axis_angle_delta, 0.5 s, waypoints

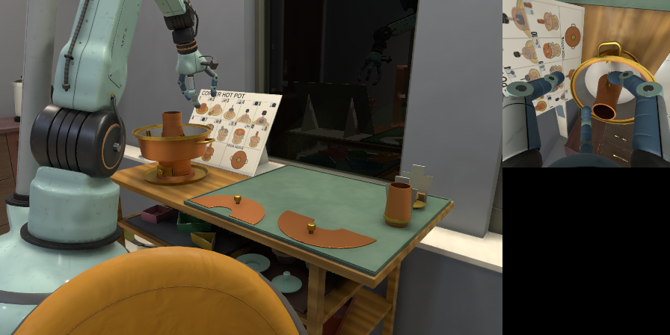R 392 381 270, 30 18 -94, -94 19 -27, 75, tips 0 -45 146, 39 23 146, -39 23 146. Base. Camera -163 -704 389, 55 79 -28, 82 -57 -1

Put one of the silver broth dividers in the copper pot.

position: 10.9 -15.8 -3.3; rotation: 0.41 -0.68 -0.61 16.9; gripper: 7.5; thumb: 0.0 0.0 0.0; index: 0.0 0.1 0.0; middle: -0.1 0.1 0.0
base: 0.0 0.0 0.0
